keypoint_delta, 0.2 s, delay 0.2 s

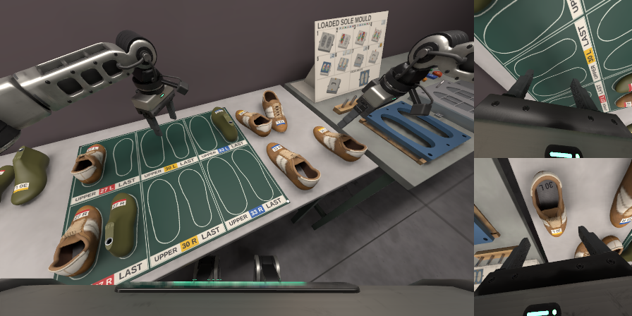R 371 322 403, -11 97 21, -88 0 -47, 96. L -230 339 399, -6 100 3, -30 1 -95, 74. Base. Head 0 53. Camera 447, 0 80 61, 100 0 0

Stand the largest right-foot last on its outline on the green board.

R500500500 L382501452569501493475502498 B500500500
